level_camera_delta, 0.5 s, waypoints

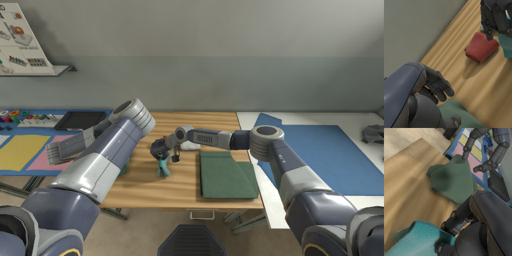R -171 640 349, -14 99 0, -99 -14 2, 6, tips 15 25 124, 21 45 124, 5 46 125, -12 47 122, -28 86 110. L -366 592 348, 3 100 8, -42 9 -90, 30, tips 14 -25 124, 21 -69 125, 4 -69 125, -13 -70 122, -28 -72 109. Base. Head 0 49. Camera 886, 0 75 66, 100 0 0

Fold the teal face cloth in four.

R460470500500500516494t503533487i497485492m500492495r500500500l500500500 L501500500500500500499t500500500i500500500m500500500r500500500l500500500 B500500500 E500500
